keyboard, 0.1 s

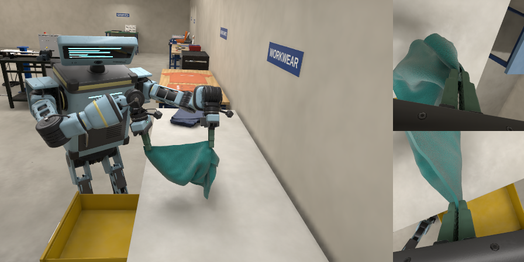R -171 509 1006, 25 97 -5, -11 -2 -99, 3. L 86 492 1017, 4 90 -43, 9 -43 -90, 4. Base. Camera 1614, 2 39 92, 100 -5 0

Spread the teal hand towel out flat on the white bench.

R> a4 r1 s4 q3 j1 L> a2 w5 i1 q1 x3
